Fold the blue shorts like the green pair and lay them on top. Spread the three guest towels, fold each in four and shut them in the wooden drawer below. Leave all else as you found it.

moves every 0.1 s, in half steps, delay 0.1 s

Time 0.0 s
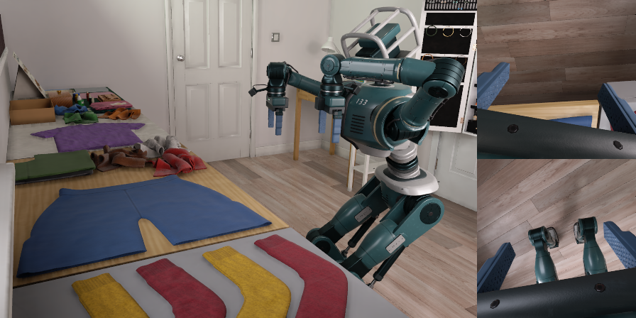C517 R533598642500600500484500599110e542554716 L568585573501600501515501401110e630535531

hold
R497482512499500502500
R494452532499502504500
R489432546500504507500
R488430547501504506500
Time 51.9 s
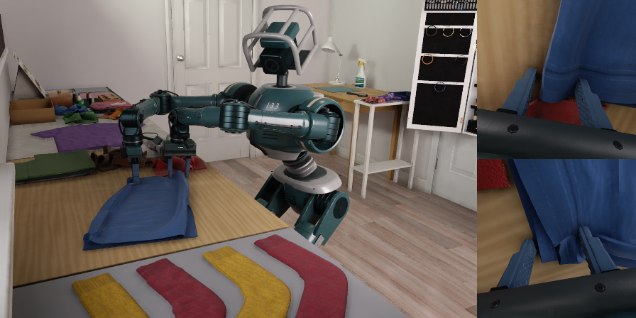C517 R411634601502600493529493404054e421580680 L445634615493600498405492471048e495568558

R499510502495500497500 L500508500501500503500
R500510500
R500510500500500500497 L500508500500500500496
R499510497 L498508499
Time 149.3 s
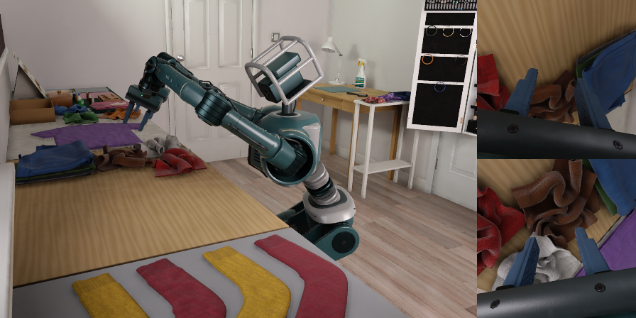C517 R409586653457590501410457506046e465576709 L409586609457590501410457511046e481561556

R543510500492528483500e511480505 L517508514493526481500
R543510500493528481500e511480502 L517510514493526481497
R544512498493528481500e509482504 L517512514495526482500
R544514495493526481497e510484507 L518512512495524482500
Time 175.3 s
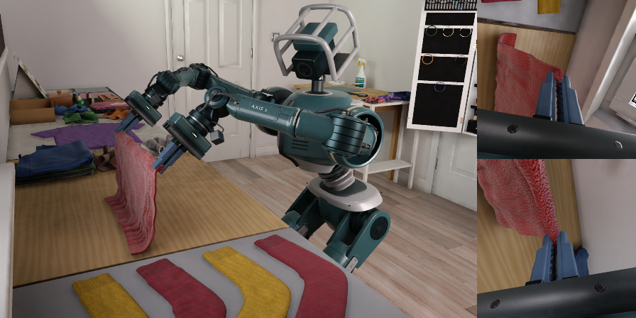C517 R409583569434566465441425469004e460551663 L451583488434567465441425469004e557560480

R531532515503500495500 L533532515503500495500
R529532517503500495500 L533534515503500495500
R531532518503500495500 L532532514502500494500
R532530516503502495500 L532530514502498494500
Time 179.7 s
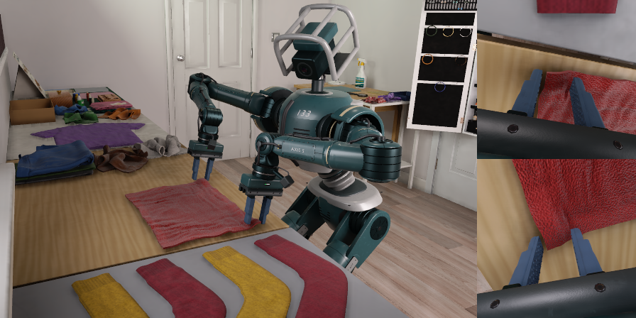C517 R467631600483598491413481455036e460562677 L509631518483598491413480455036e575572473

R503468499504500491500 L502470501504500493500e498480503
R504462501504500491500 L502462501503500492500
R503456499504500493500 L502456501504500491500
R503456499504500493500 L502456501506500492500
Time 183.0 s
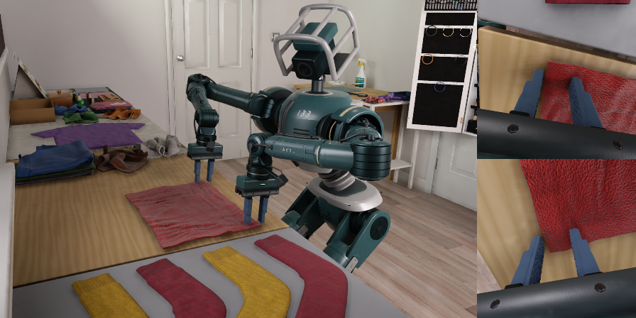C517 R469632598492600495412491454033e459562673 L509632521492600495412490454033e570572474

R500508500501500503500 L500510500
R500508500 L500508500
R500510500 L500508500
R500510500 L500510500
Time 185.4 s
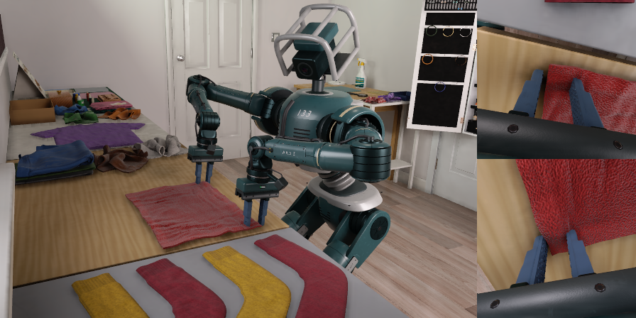C517 R468634598489599495412488454022e459563673 L508634521491599495412490455033e570573474

R492504497498500506495 L493504496496500507490
R492504497498500506500 L493504496497500505495
R495504497497500505495 L492504494496500507490
R493506496496500507500 L493504496497500508500
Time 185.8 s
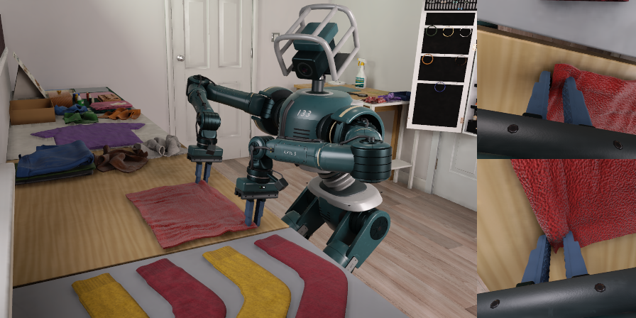C517 R467634597486599493412484454013e459563673 L507634520487599493412485454013e570573474

R494504498497500508497 L495504497497500508497
R492504497498502506500 L495504497497500505500
R495504497498500503497 L495504497498500503497
hold
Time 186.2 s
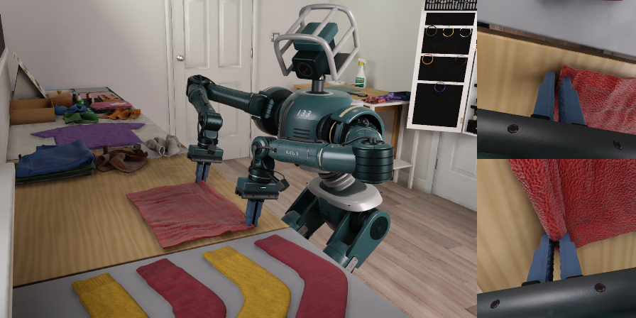C517 R466634597482598491413480455006e459563673 L506634519482598491413480455004e571573474

L498504499500500500503
hold
R500500500 L500500500
R500500500500500500496
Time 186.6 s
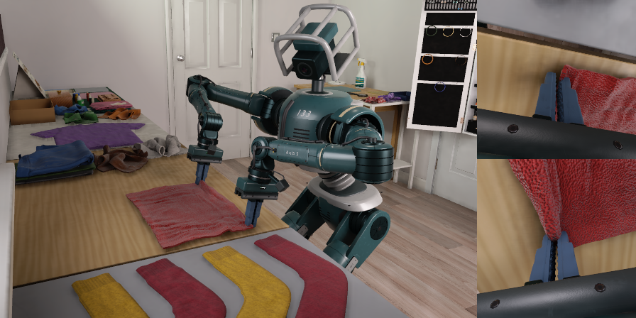C517 R466634597481598490413479455005e459564674 L506634519481598491413479455005e571573474

hold
R500502500500500500505 L500502500
hold
L500502500500500500504
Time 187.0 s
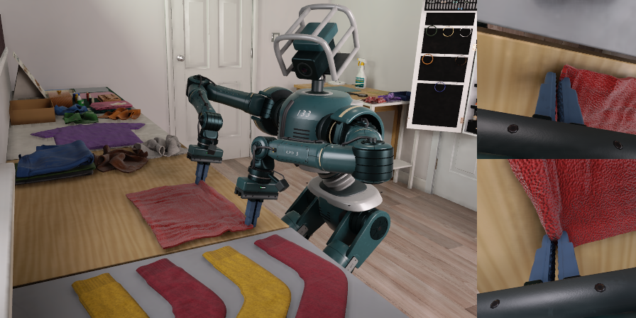C517 R466634597481598490413479455008e459563674 L506634519481598491413479455005e571573474

R502500501502500497500 L502500501501500498500
R502498501504500493508 L503500499503500495511
R502496501503500492500 L503496499503500492500
R502494501502500494508 L503494499503500492508
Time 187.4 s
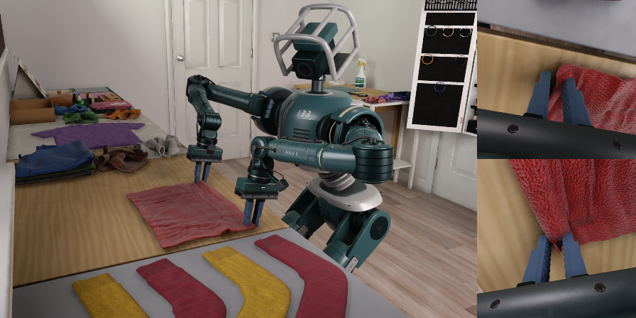C517 R466634597484598492413482454016e459563673 L506634519484598492413482455016e571573474

R502492501503500495500 L502492501503500495500
R500492500503500495505 L502492501502500497505
R500490500503500495500 L500490500502500497500
R498488499502500497506 L498488499502500497506
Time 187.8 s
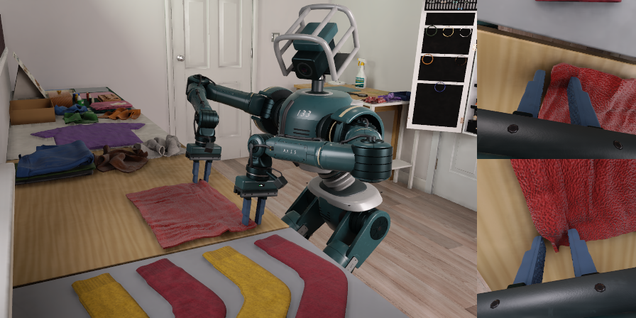C517 R467632597488599494412487454029e459563673 L507632520488599494412486455029e571572474

R498484499502500497500 L498484499501500496500
R498482499501500496505 L498482499501500496505
R497480498501500496500 L498480499502500497500
R496478499502500497506 L497478498502500497506
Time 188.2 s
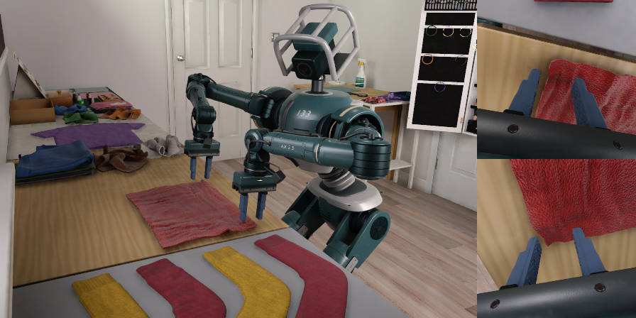C517 R466628597491600495412490454040e459562673 L506628519491599495412489454040e570571474

R496474499 L495476497502500497500
R495476497501500498500 L494476498
R497486498 L497486501501500498500
L500496500
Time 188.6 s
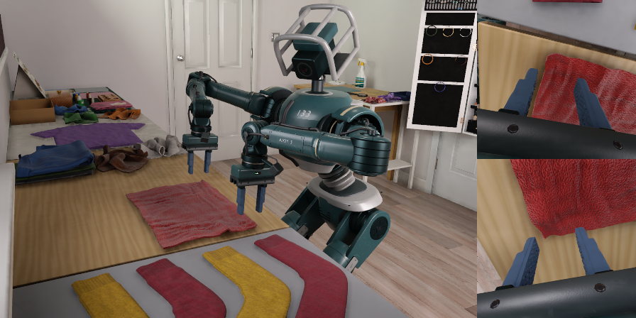C517 R465623596493600496412492454046e459560673 L505623519492600496411492454046e569569475

hold
hold
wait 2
R502508497501500498500 L497510501
R503518495 L494518501499500497500
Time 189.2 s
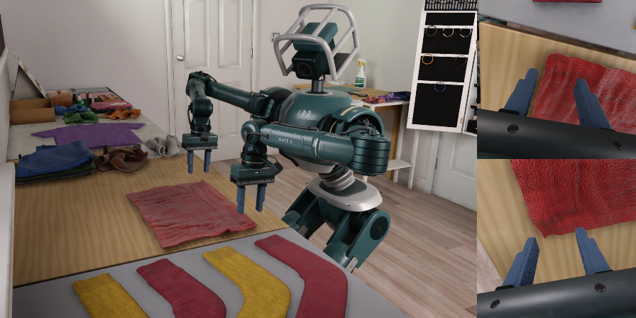C517 R465623596493600496412492454046e459560673 L505623519493600497411492454046e569569475

R503522495502500497500 L494522501501500496500
R503522495 L496522502
R504520493501500498500 L497520501501500498500
R506520494501500498500e496504488 L497520501502498497500
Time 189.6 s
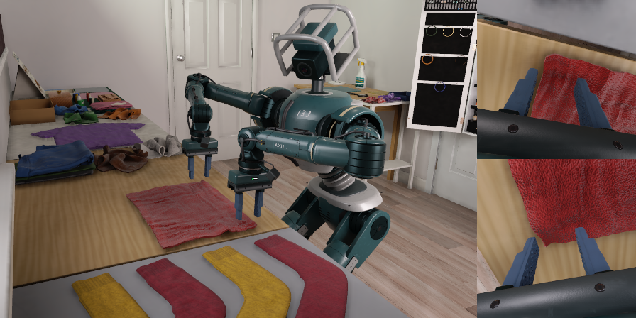C517 R466628595495600498412495454046e458562671 L504628519495600497411494454046e567571475

R503522495501500496500e497504491 L496520502
R503520495 L496520502501500498500
R504512498 L497512501
hold
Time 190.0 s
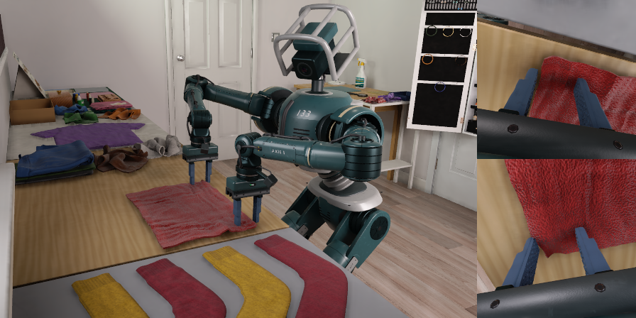C517 R467632594497600498411497454046e457563669 L503632519497600498411496454046e565572475

R500500500
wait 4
R501498498 L500498500
hold
hold
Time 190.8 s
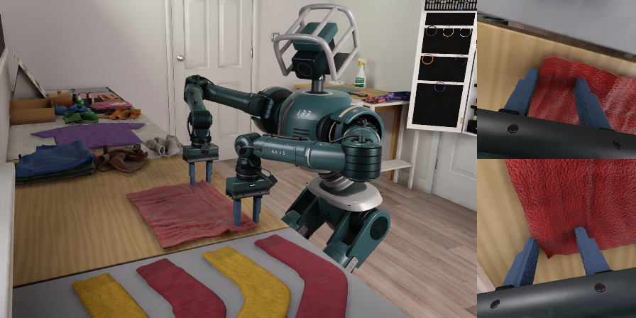C517 R467632594497600498411497454046e457563668 L503632519497600498411496454046e565573475

hold
R500502500 L500502500
R500506500 L502506501
R500510500 L502510501
R500510500502502501500 L500510500
R499508502 L500508500
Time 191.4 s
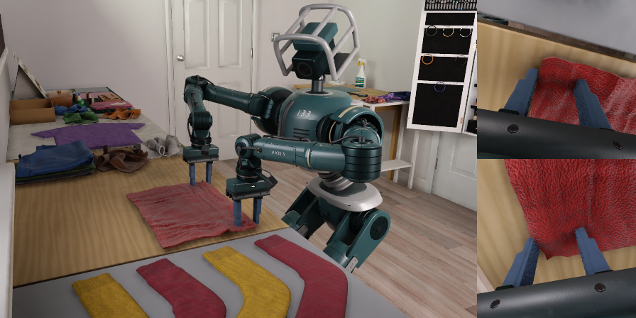C517 R467633594497600498411497454046e457563668 L504633520497600498411496454046e565573475

R499508502 L500510500
R500500500 L500500500
hold
hold
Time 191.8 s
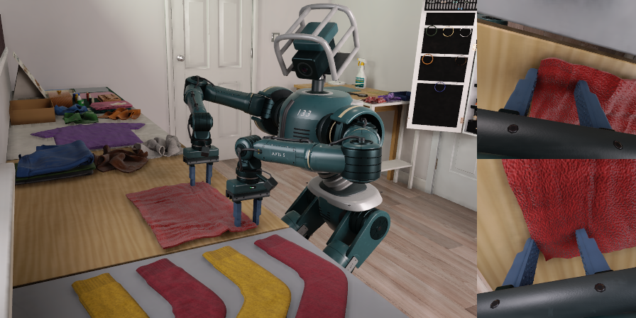C517 R467634594497600499411497454046e457564667 L504634520497600498412496454046e565573475

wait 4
R497502501 L500504500
R497504501
R500506500 L500504500
R500506500 L500506500
hold
L500506500
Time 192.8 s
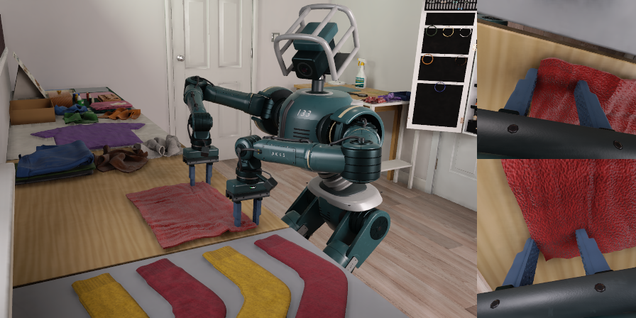C517 R467634594497600499411497455046e457564668 L504634520497600498411496454046e565574475

R500508500 L500508500
R500508500500500500495 L500508500500500500495
R498506499 L498506499
R496506499500500500495 L497506498500500500495
R494506498 L495508497
R494506498499500502496 L495506497500500500496
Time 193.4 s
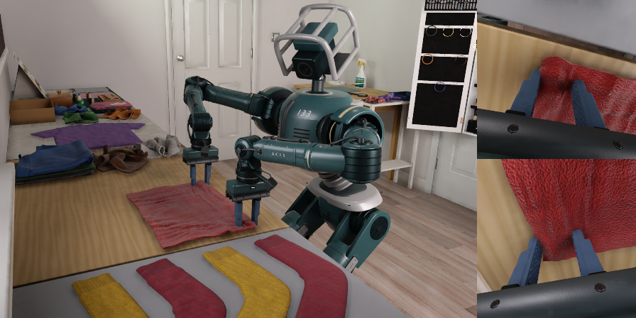C517 R467634594497600499411496454037e457564668 L503634519497600498411496454037e565574475

R492508497 L493506496
R492506497502500501495 L493506496499500502495
R492506497502500501500 L493508496
R495506497499500502496 L495508497499500502496
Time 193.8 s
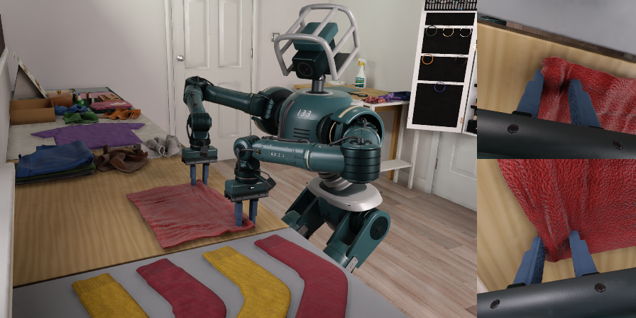C517 R466634593496600498411496454029e457564667 L502634519496600498411495454029e565574475

R495508497 L495506497
R494508498499500502496 L495506497499500502496
R492506497 L493506496
R494506498501500503495 L495506497499500502495
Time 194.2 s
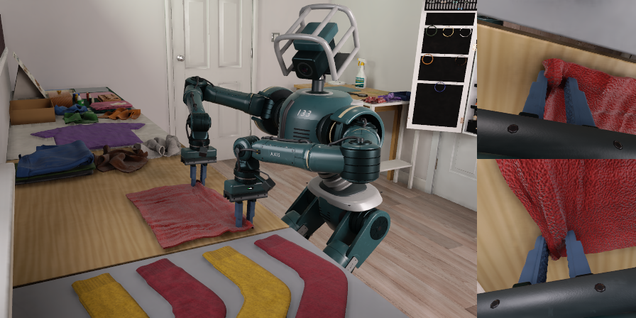C517 R465634593495600497411495454021e457564667 L501634518495600497411494454021e565574475

R494508498499500504500 L493508496
R494506498498500503495 L495506497499500502495
R494506498498500503500 L495506497498500503500
R494508498499500504495 L495508497498500503495
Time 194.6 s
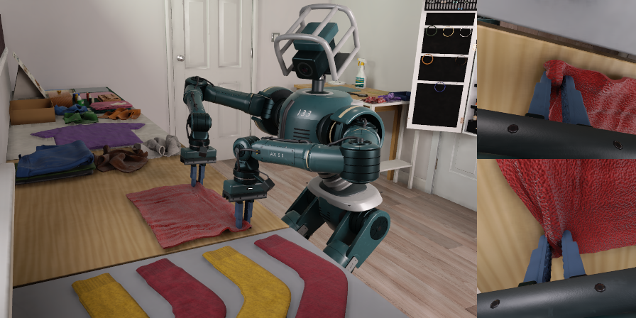C517 R464634592493600496411492454014e457564667 L501634518493600496411492454014e565574475

R492508497499500504500 L493508496498498503500
R492506497498500506497 L493506496498498506497
hold
L498508499
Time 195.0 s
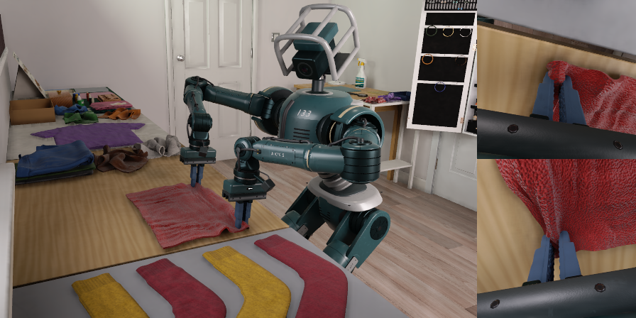C517 R463634592490599495412489454008e457564667 L500634517490599494412488454008e565574475

hold
hold
hold
R498508499
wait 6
R498506499
hold
hold
R497508501
hold
hold
hold
hold
R498506499
hold
R497508501
hold
hold
hold
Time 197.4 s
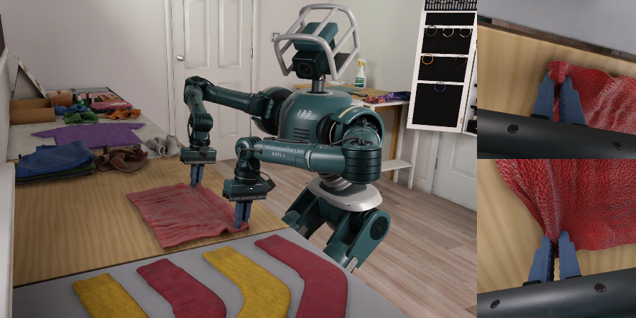C517 R463634592489599495412488454008e457564667 L500634517489599494412488454008e565574475

hold
hold
hold
R498506499
hold
R497508501 L498508499
hold
hold
hold
hold
hold
hold
R498506499
hold
R497508501
hold
hold
hold
hold
hold
hold
hold
R498506499
hold
R497508501
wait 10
R496490499 L497492498
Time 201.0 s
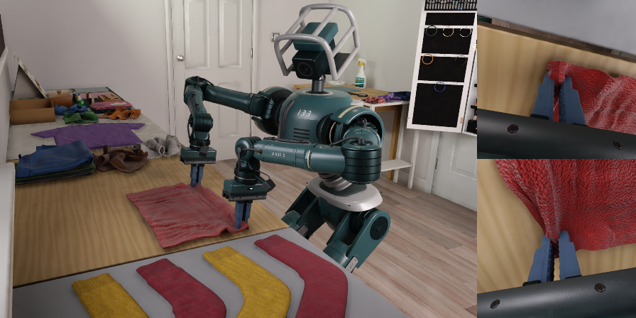C517 R463634592489599495412488454008e457564667 L500634517489599494412488454008e565574475

R492474497 L493476496
R491466496 L492466494500502500500
R492466497498500499500 L492464494
R489466495 L491468496
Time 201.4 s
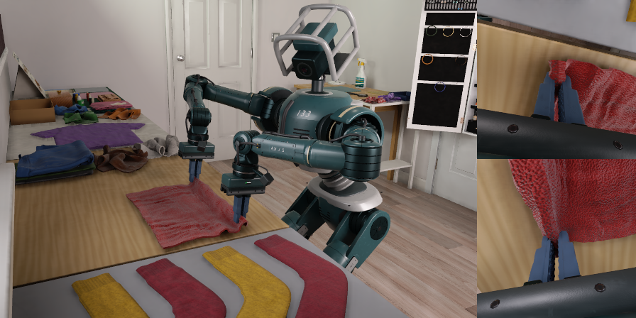C517 R461628591489599495412488454007e457562668 L498629517489599494412488455006e565572475

R489468495 L489470495
R487472494 L488472492499500497500
R486474493501500498500 L487474491
R483472493502500497500 L484474492502500497500
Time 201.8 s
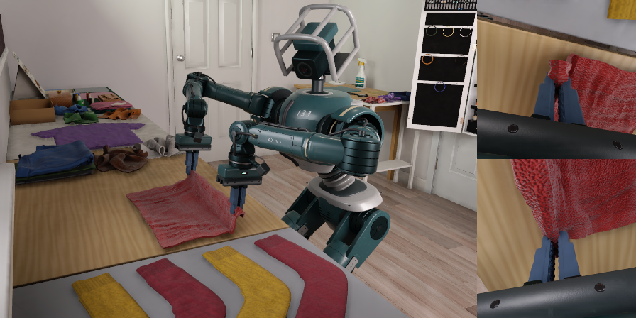C517 R459622590490599494412488454007e458560668 L496622515490599494412489455006e564570476

R481472492502500497500 L482472491502500497500
R477472492502500497500 L479474488502500497500
R475474491502500497500e502486487 L477476487501500496500
R473476490502500497500 L476476486501500496500
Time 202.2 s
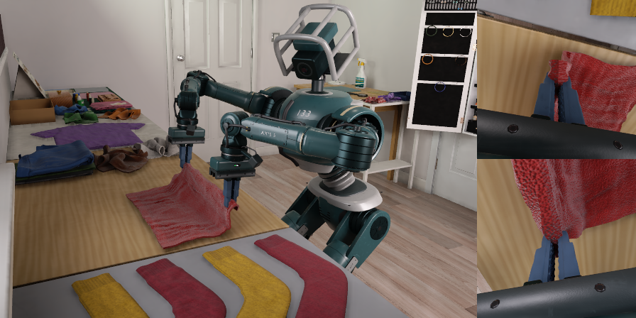C517 R454615588493600496411492454007e458558666 L492616513493600496411492455006e561568477

R472478489502500497500 L476478486502500497500
R472482489502500497500 L474482485502500497500
R472488489502500497500 L475486483501500496500e482488510
R470492487502500497500 L474492485501498496500e482490510
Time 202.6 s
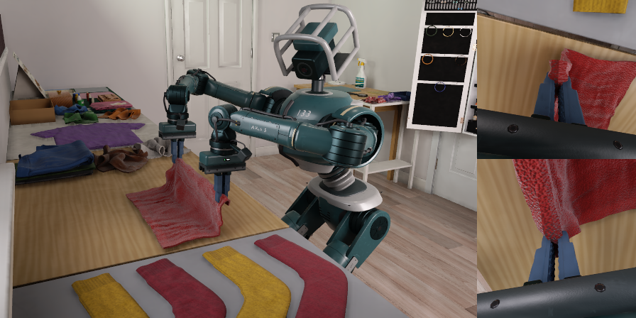C517 R448611585496600497411495454007e458556663 L486611510496600498411495455006e557566479

R472496489502500497500 L474498485502498497500e479496510
R472502489503500495500 L474504485503500495500
R472506489503500495500 L474506485502500494500
R472512489503500495500 L474510485502500494500
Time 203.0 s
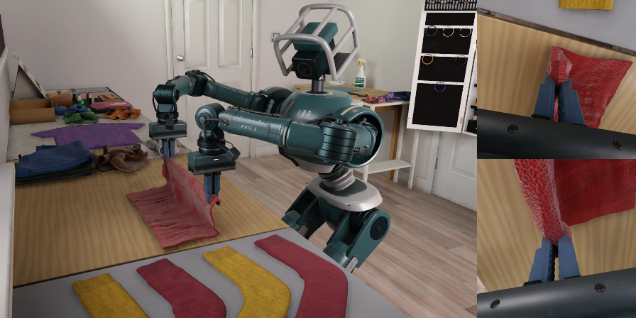C517 R442610582499600499411499454007e457557658 L480611507499600500411499454006e552565481

R470514487502500497500 L475514483501500496500
R470518487502500497500 L474516485501500496500
R470518487503500495500 L474518485502500494500
R470520487503502495500 L474520485503500495500
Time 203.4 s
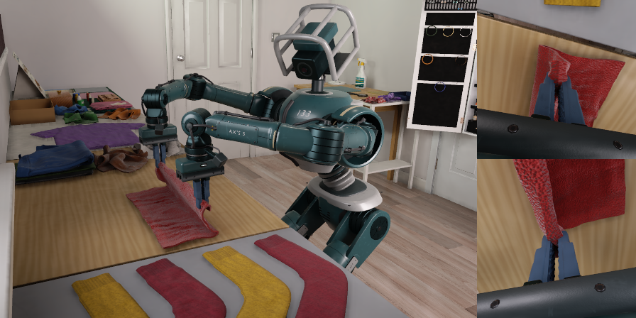C517 R436613579503600501411503454007e456559652 L474614504503600501411503454006e546566484

R472522489503502495500 L474522485502500497500
R474522488504500498500 L477522485501500496500
R476522489504500498500 L478520486501500496500
R477522492e500508474 L479520488
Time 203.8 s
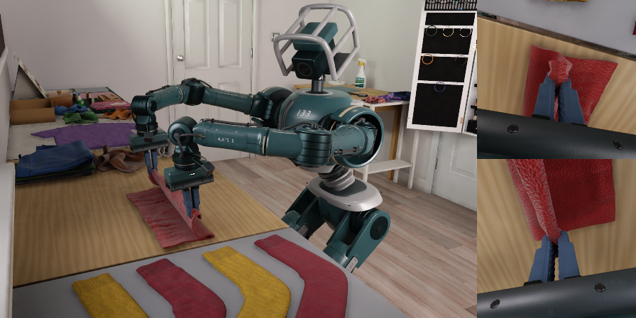C517 R430617576506600503411507454007e456563645 L469618501507600503411507454006e540569487

R477524492501500498500e501510477 L479524488501500498500
R478526490e501514477 L481526490501500498500
R479530491501500498500 L482526488
R480530494 L483528489499500497500
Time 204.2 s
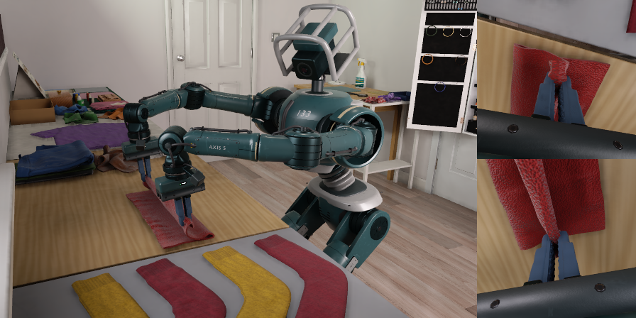C517 R425623573508600504411509454007e456566639 L464623499508600504411509455006e535571490

R480530494 L483528489
R483532493503500499500 L483530489
R484532495 L485530490501500498500
R489522498 L493520493
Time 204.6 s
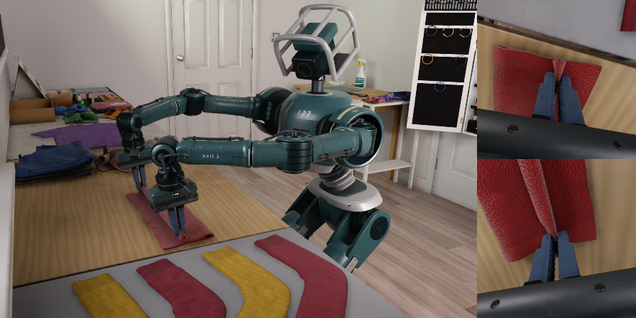C517 R422629572510599505412511454007e456570634 L460629496509599505411510455006e531575494

L498508499
hold
hold
R499506502500500500503 L499500497497500501503
R497504501499500502511 L498498496498500503511
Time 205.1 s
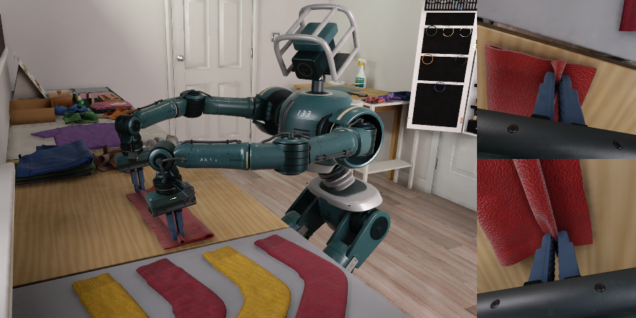C517 R421630571509599505412510454007e456572632 L460631496510599505411511455007e529576495

R494504501 L497498498498498503500
R497500498499500504508 L496496499498498503509
R495498497 L494496498497500505500e501488498
R492498497498500503506 L492498497497500505507
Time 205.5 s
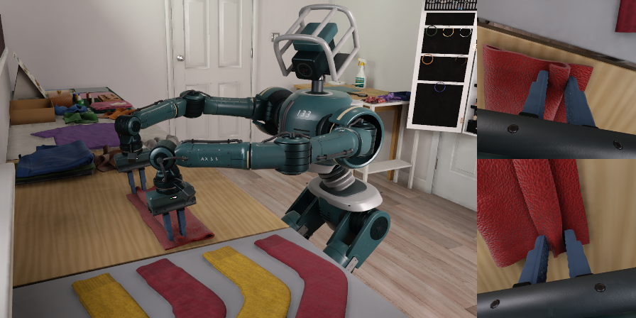C517 R420631571507600504412508454026e456572632 L459630496508600503412508454025e530576495

R491500496497500505500 L491500496498500506500
R490500493496500507500 L489500495498500506500
R482500491496500509500 L482500491494500508500
R474500488495500511500 L474500488492502512500
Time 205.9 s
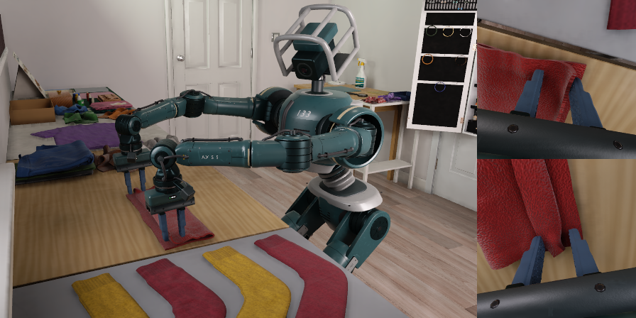C517 R418631570504600502411504454032e456571633 L457630494503600501411504454032e531575494

R469502485494500513500 L471502486494502513500
R468502484493500514500 L468502484494500513500
R471502483493500514500 L469502485493500514500
R473500487494500513500e504492498 L473498487493500514500
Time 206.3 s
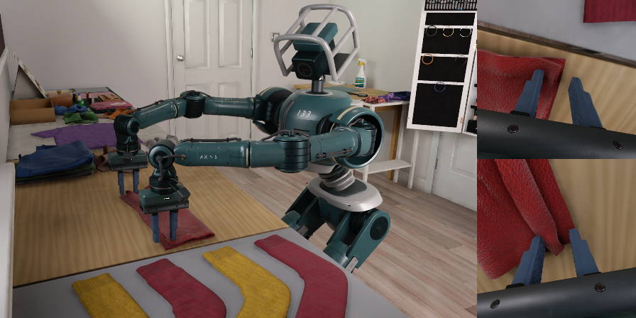C517 R412631567495600497411494454032e457572631 L451630491494600496411493454032e529575495

R481492490494500508500e503492499 L481490490496500509500
R487482494496500507500e500488500 L487482494497500505500
R491470496498500506500e502486501 L491470496497500505500
R494458498499500504500e503482499 L495458497
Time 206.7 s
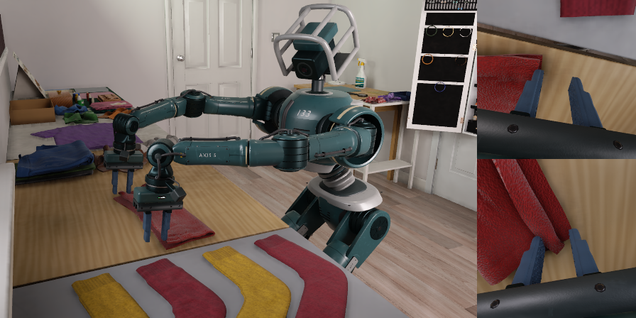C517 R407629564487599493412486455032e457570630 L446628489487599492412485455032e529574496

R500454500500500500500e504480498 L500454500
R508454503501500496500e504478498 L507454504502500497500
R517454507503500492500 L516454508504500493500
R523452513504500493500 L523452513503500492500
